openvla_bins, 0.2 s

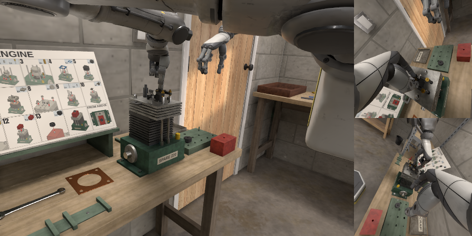R 139 -188 914, -7 95 29, -85 10 -51, 61, tips 12 12 134, 25 90 136, 7 90 136, -11 44 72. L -56 -110 785, -7 96 28, 8 29 -96, 5, tips 16 -36 134, 17 -65 135, 7 -48 70, -11 -45 62. Base. Camera 422, 6 -95 -29

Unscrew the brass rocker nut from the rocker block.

128 128 128 128 128 128 151 128 128 128 128 128 128 128 128 128 128 128 128 128 128 128 123 196 150 10 128 128 128 128 128 128 128 128 128 128 128 128 128 128 128
